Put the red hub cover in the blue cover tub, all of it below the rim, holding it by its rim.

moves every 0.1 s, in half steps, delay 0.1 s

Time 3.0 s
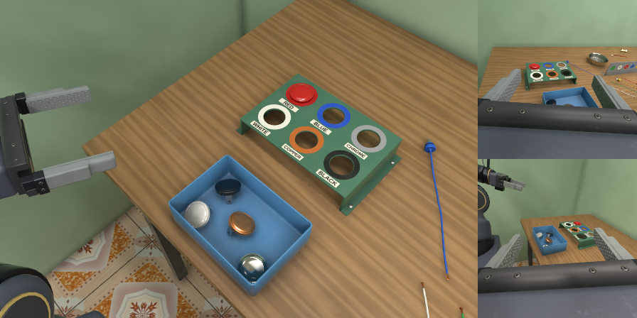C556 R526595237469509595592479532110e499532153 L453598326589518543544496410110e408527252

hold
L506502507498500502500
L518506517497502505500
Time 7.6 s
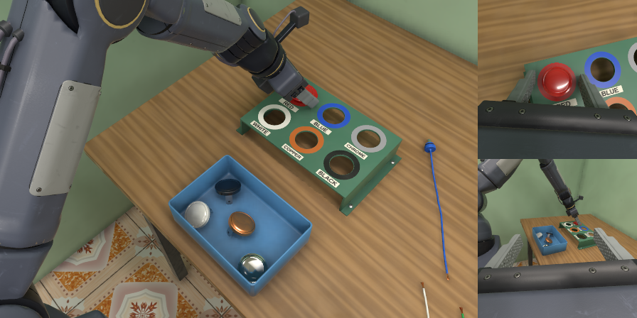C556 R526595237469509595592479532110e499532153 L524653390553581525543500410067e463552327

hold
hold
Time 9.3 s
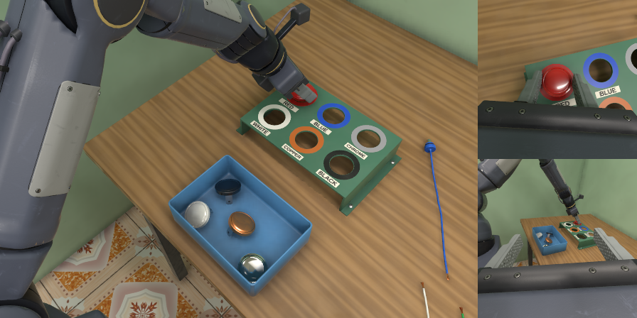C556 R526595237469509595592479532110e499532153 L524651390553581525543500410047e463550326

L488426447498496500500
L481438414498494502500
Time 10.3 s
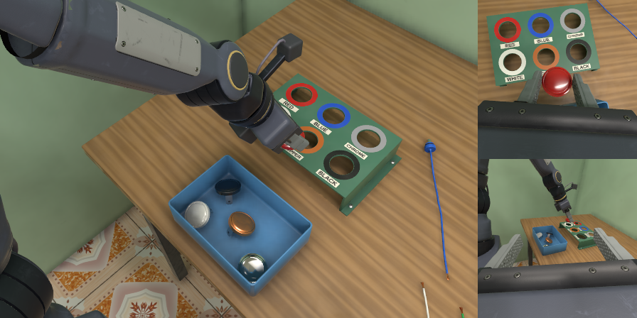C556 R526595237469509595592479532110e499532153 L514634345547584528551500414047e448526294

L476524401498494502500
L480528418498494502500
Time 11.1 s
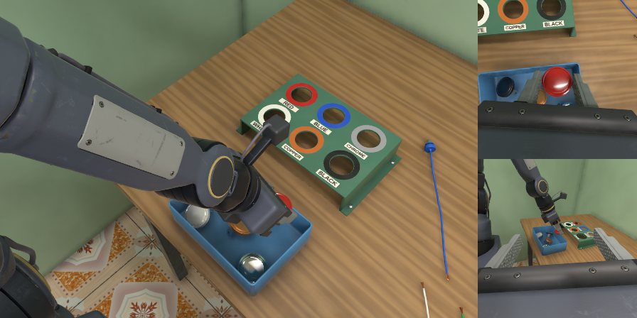C556 R526595237469509595592479532110e499532153 L508642321544585529555500417047e448524283

L498516500
L496536501
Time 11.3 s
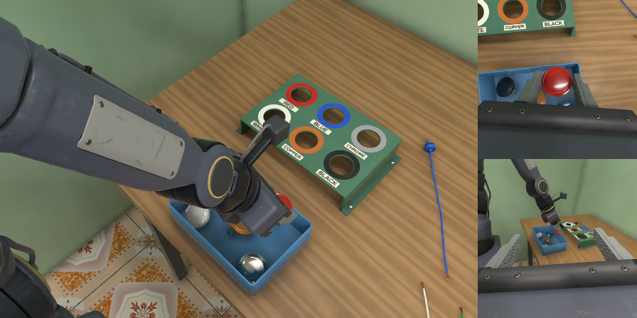C556 R526595237469509595592479532110e499532153 L508642321544585529555500417047e448524283

L495552503
L496560501500500500500
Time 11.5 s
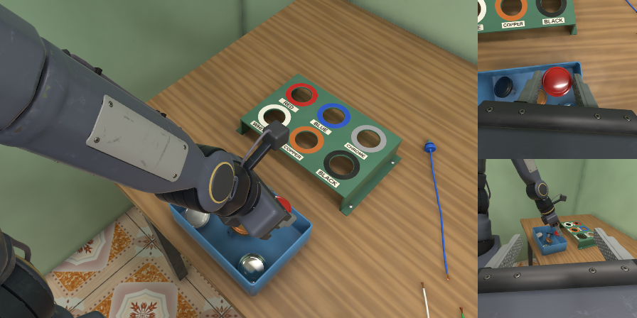C556 R526595236469509595592479532110e499532153 L508646321543585529555500417047e450526288

L498558498
L499548496
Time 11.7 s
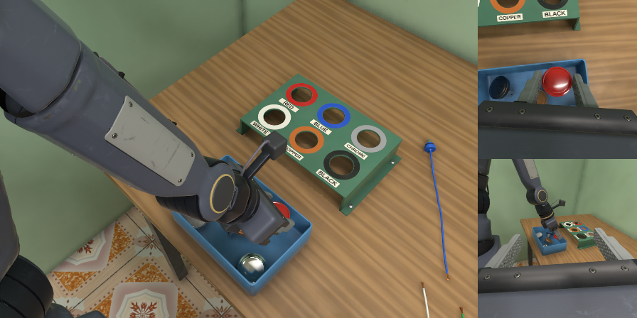C556 R526595237469509595592479532110e499532153 L508654322543585529555500417047e457531299

L500530498
L498518498500500500510e510516528
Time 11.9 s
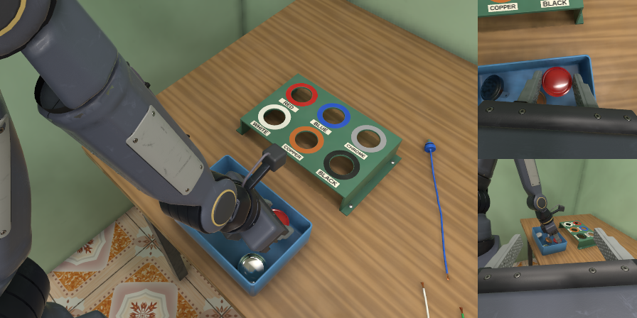C556 R527595237469509595592479532110e499532153 L508657321543585529555500417047e459532301

L498508500500500500509e502510520
L498502500e500504508
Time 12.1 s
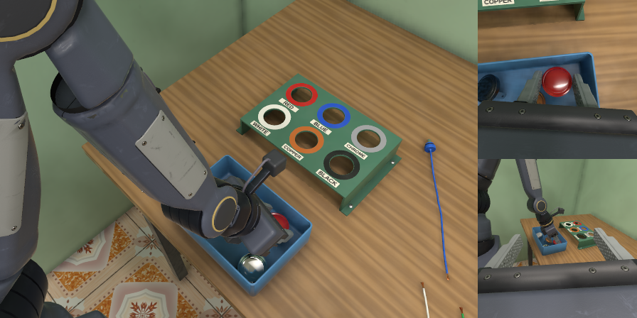C556 R526595237469509595592479532110e499532153 L508660321543585529555500417049e460535305

Le500502500
hold
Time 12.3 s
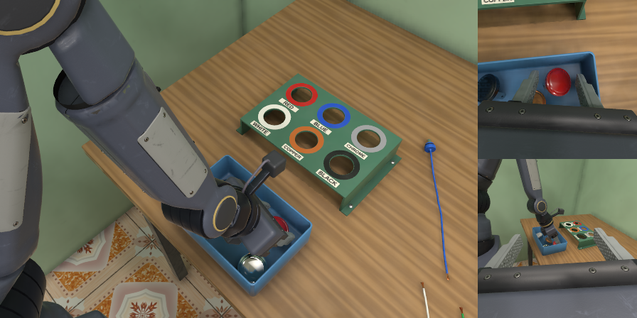C556 R526595237469509595592479532110e499532153 L508660321543585529555500417056e460535305

hold
hold
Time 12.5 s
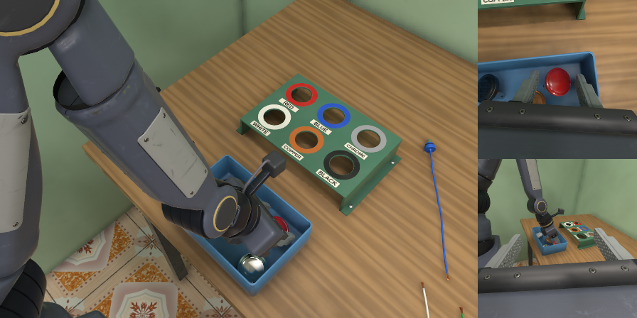C556 R526595237469509595592479532110e499532153 L508660321543585529555500417056e460535305

hold
L498500500
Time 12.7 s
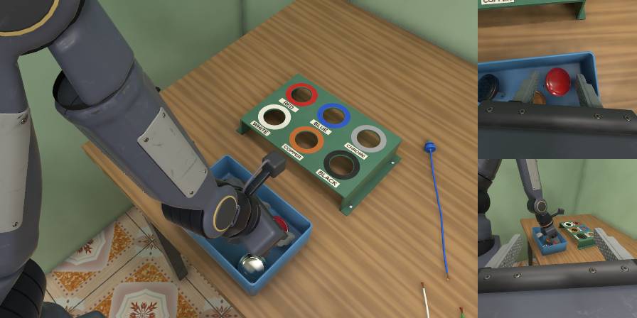C556 R526595237469509595592479532110e499532153 L508660321543585529555500417056e460535305

hold
L498500500
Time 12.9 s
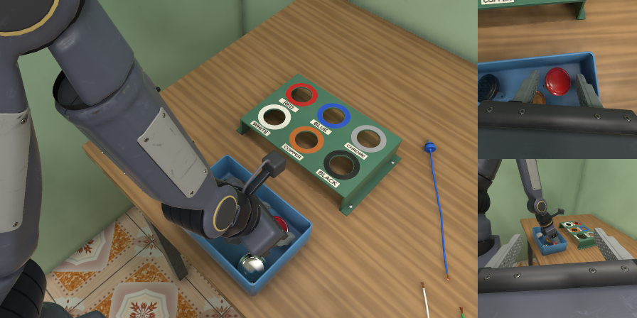C556 R526595237469509595592479532110e499532153 L508660321543585529555500417056e460535305

hold
hold
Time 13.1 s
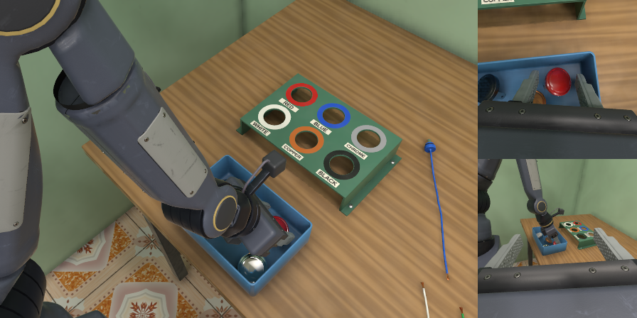C556 R526595237469509595592479532110e499532153 L508660322543585529555500417056e460535305

L498486498
L498470500
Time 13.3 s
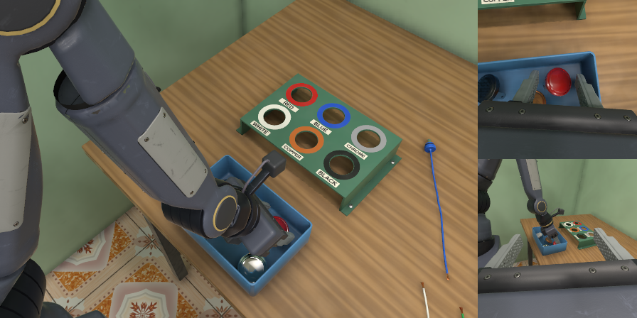C556 R526595237469509595592479532110e499532153 L508660322543585529555500417056e460535305

L498448500
L496432501500500500540
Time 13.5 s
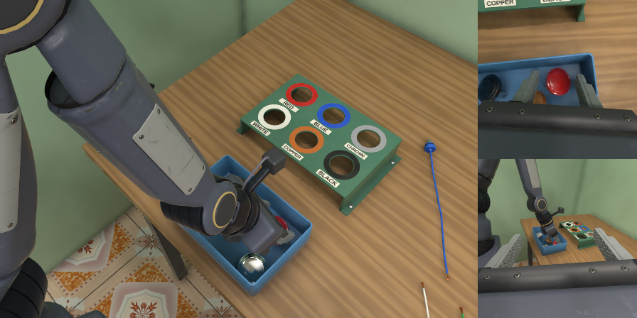C556 R527595237469509595592479532110e499532153 L508657322543585529555500417056e457533303

L495432497500500500540
L494442493500500500540
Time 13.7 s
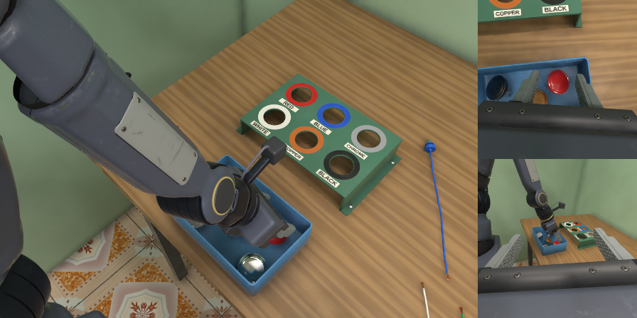C556 R526595237469509595592479532110e499532153 L507651322543586529555500417056e452529297

L492452492500500500540
L490452492500500500540
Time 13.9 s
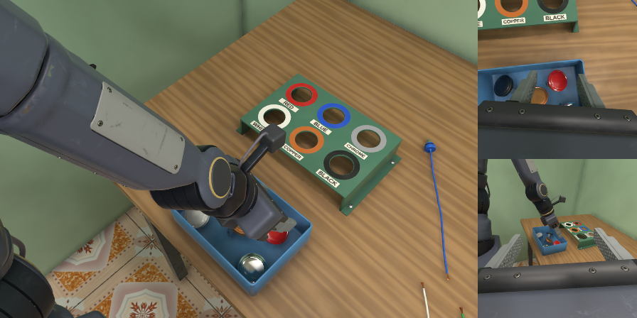C556 R526595237469509595592479532110e499532153 L507644321543586528555500417075e447524284

L486448491500500500528
L481444490
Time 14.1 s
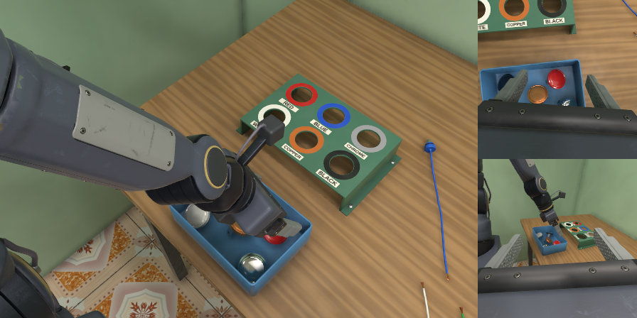C556 R527595237469509595592479532110e499532153 L506639320543586528555500417096e445523274

L481452490
L484468493
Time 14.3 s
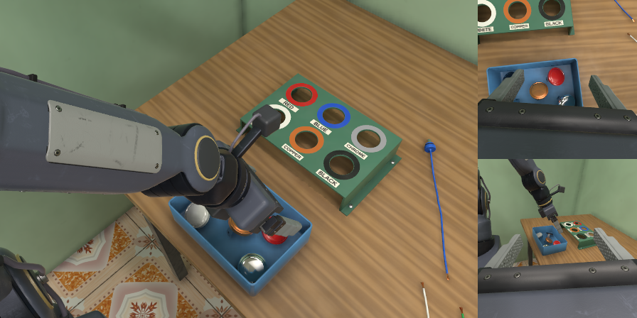C556 R526595236469509595592479532110e499532153 L504633319543586528555500416110e443523264

L489484496
hold
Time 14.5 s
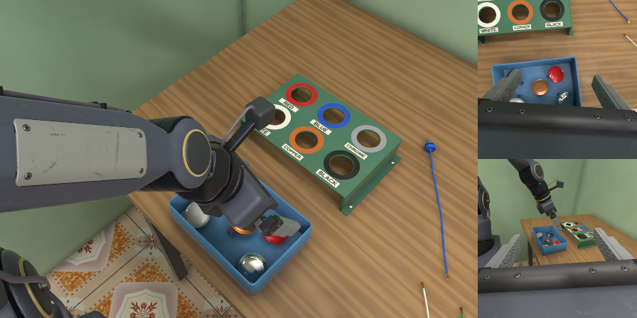C556 R526595236469509595592479532110e499532153 L503631318543586528555499417110e442523261

hold
hold
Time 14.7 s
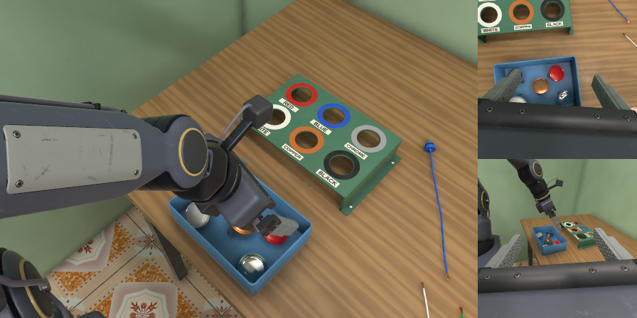C556 R527595237469509595592479532110e499532153 L502630318543586528555500417110e442523260

hold
hold
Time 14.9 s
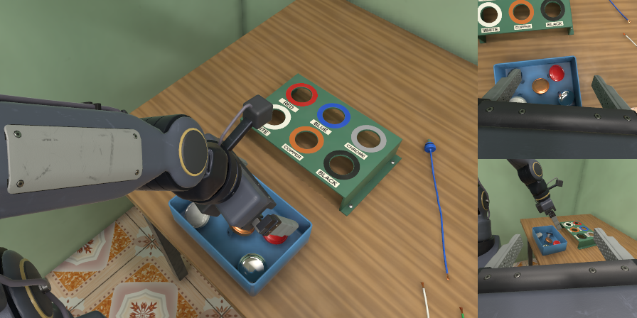C556 R527595237469509595592479532110e499532153 L502630318543586528555500417110e442523260

hold
hold
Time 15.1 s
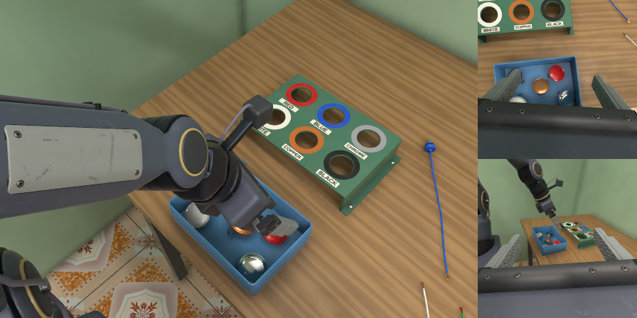C556 R527595237469509595592479532110e499532153 L502630318543586528555500417110e442523260

hold
hold
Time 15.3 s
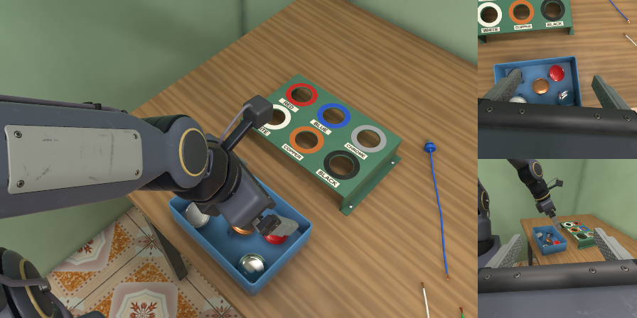C556 R527595237469509595592479532110e499532153 L502630318543586528555500417110e442523260

done
